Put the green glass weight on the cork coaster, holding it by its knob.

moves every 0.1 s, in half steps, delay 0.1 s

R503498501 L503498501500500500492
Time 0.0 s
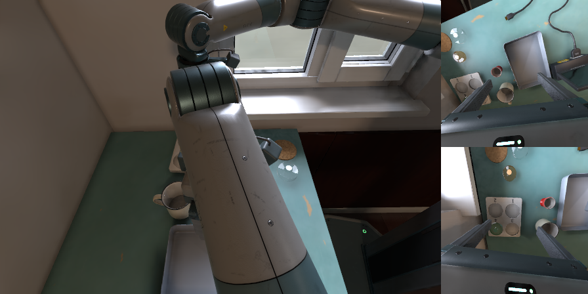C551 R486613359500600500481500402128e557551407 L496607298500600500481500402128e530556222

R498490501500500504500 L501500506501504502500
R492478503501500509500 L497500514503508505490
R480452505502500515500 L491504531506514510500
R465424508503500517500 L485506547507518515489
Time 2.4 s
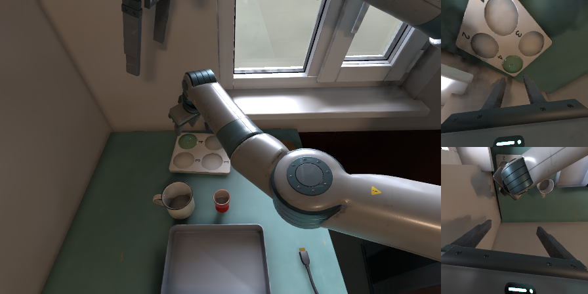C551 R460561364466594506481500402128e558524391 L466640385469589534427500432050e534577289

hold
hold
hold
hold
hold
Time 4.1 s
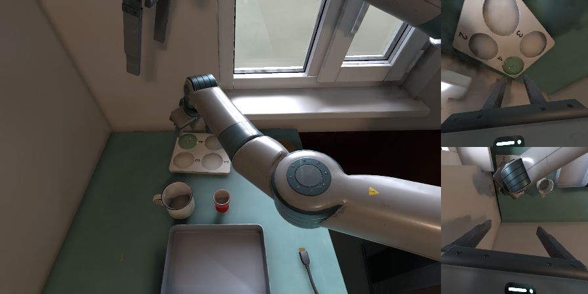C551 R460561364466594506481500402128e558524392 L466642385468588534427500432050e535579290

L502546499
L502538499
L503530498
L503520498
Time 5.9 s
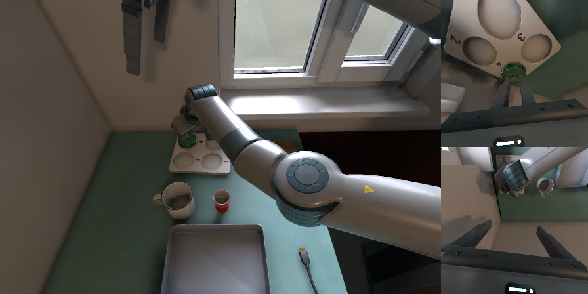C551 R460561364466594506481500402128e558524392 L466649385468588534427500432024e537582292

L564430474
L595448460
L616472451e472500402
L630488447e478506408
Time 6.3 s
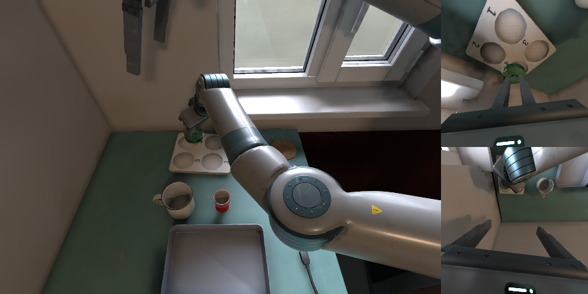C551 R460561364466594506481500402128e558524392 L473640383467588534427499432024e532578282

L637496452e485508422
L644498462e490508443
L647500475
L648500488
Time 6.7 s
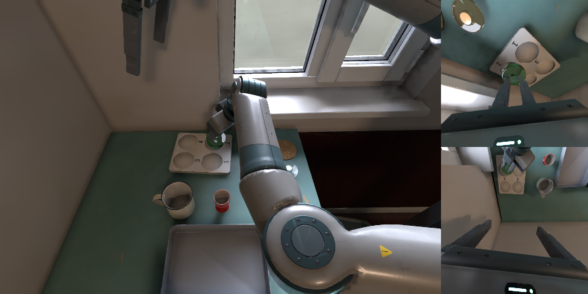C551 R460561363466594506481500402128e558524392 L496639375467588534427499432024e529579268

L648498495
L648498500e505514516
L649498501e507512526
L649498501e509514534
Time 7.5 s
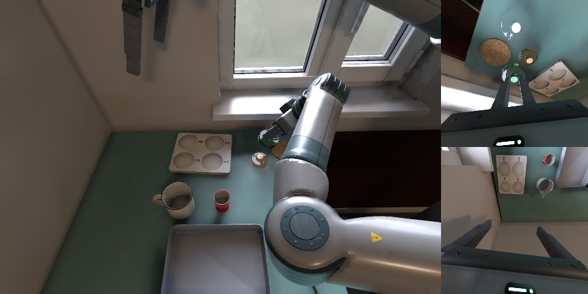C551 R460561364466594506481500402128e558524391 L541639375467588534427499432024e531583273

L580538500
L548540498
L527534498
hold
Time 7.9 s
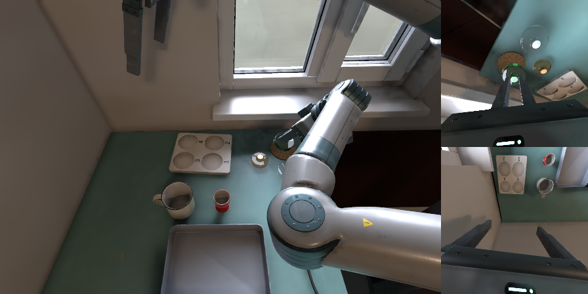C551 R460561364466594506481500402128e558524391 L553644375467588534427499432024e533587279

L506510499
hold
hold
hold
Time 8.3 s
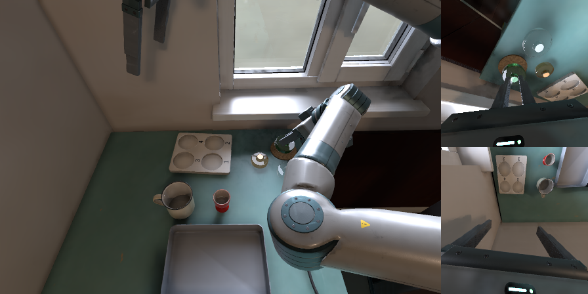C551 R460561364466594506481500402128e558524391 L554647375468588534427500432024e534590279

hold
hold
L502496499
hold
L500496500
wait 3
L503506498494500494500
L503516498488500489500
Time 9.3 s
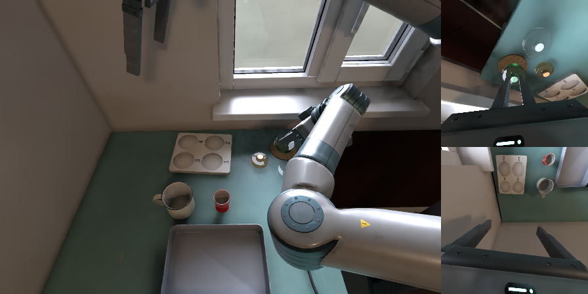C551 R460561364466594506481500402128e558524391 L554647375468588534427500432024e534590279

L503522498483500484500
L503524498482500483500
L503520498487500487500
L503514498
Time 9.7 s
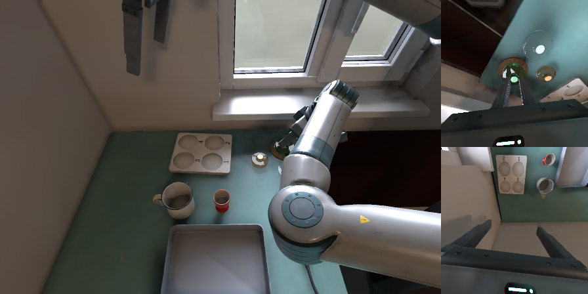C551 R460561364466594506481500402128e558524391 L554651375475593526427500432024e534590281

L503508498496500498500
hold
hold
hold
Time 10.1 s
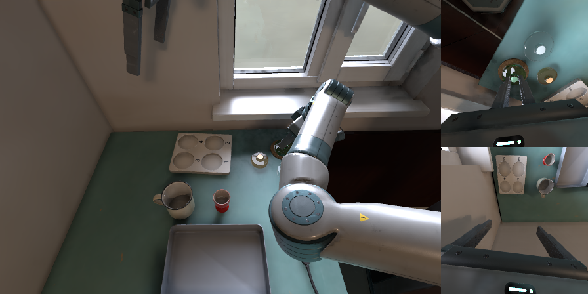C551 R460561364466594506481500402128e558524391 L554652375477594524427500432024e535590282

hold
L502500499499500498526
hold
L502498499500500500500
L502498499
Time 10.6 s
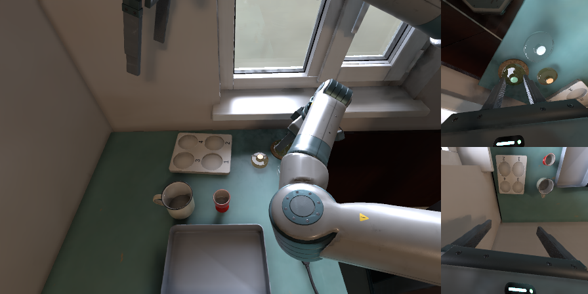C551 R460561364466594506481500402128e558524391 L554652375478595523427500432050e535590282

L502496499501500502506
L501484497
L501466497500500500507
L502436496
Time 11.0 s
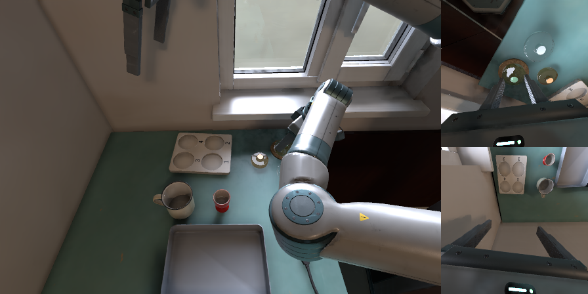C551 R460561364466594506481500402128e558524391 L554652375478595524427500432056e535590282

L506412494500500500507e488446503
L511402491e487440501
L515406486e487444498
L513426487e491454501
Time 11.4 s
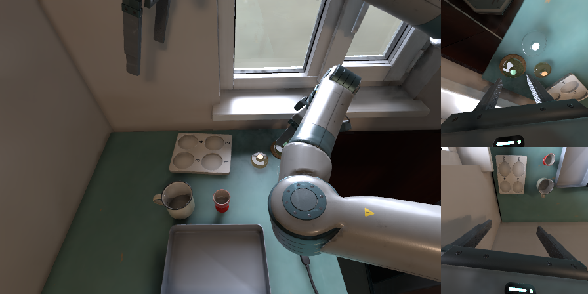C551 R460561364466594506481500402128e558524391 L554641375478595524427500432070e533583283

L511448488
L507470493
L504484495
hold
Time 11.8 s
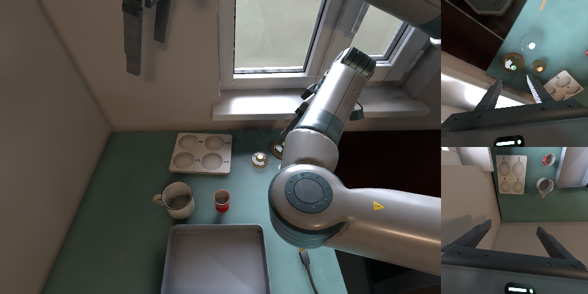C551 R460561364466594506481500402128e558524391 L556631373478595524427500432070e532577283

hold
hold
hold
hold
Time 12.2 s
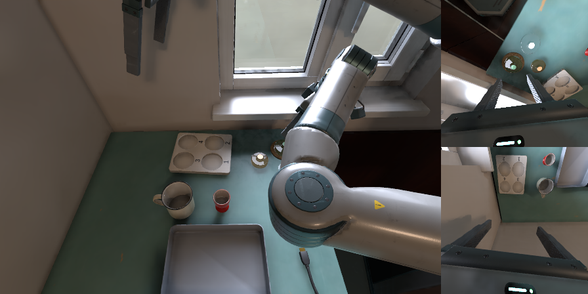C551 R460561364466594506481500402128e558524391 L556630373478595524427500432070e532576283

hold
hold
hold
hold
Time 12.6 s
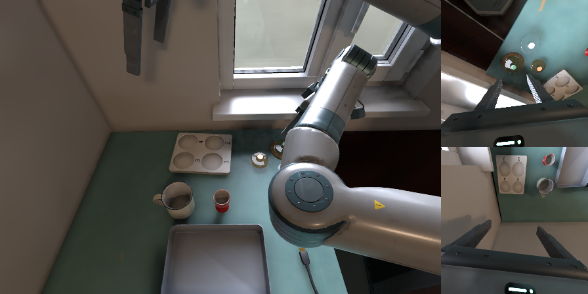C551 R460561364466594506481500402128e558524391 L556630373478595524427500432070e532576283

hold
hold
hold
hold
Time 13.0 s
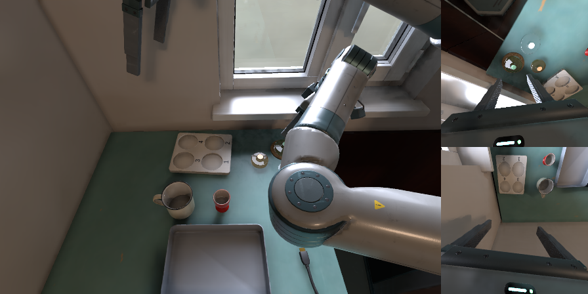C551 R460561364466594506481500402128e558524391 L556630373478595524427500432070e532576283

done
